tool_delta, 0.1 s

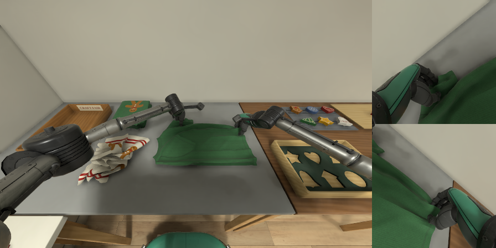R 269 465 427, -1 100 5, 0 -5 100, 21, tips 15 30 124, 21 67 125, 4 67 125, -13 65 122, -28 66 109. L -25 465 497, 2 100 3, 1 3 -100, 28, tips 15 -27 124, 21 -69 125, 4 -69 125, -12 -68 122, -28 -71 110. Base. Head 0 36. Camera 481, 0 70 72, 100 0 0

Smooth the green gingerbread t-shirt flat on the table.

R500500504500500500479t502515496i499491497m500495498r500497500l500498500 L500500504500500500499t500498500i500502500m500501500r500503500l500503500
